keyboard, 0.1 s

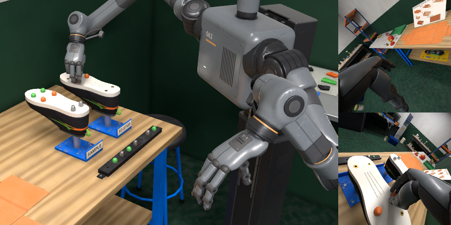R -317 781 1631, 0 100 0, -10 0 -99, 12, tips 16 32 124, 25 59 124, 6 62 125, -13 42 57. L 143 595 752, 0 100 0, 89 0 45, 96, tips 17 13 122, 29 -106 123, 6 -107 125, -18 -107 121. Base. Camera 978, 2 49 87, 100 -5 0

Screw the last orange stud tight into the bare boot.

R> r2 q12 z4 thumb -1 -1 0 index 0 1 0 middle 0 2 0
